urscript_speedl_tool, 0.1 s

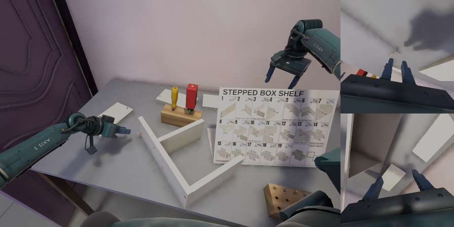R 448 350 570, 6 100 7, -59 -2 81, 80. L -190 503 452, 55 68 47, -78 23 58, 23. Base. Head -22 42. Camera 579, 0 67 74, 100 0 0

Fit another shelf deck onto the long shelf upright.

speedl(in_tool([0.000, 0.000, 0.000, 0.00, 0.00, 0.00]), a=5) # right
rq_move(70) # right
speedl(in_tool([0.000, 0.000, 0.000, 0.00, 0.00, 0.00]), a=5) # left
rq_move(202) # left
set_base([-0.114, -0.110, 0.20])
set_head([0.00, 0.00])
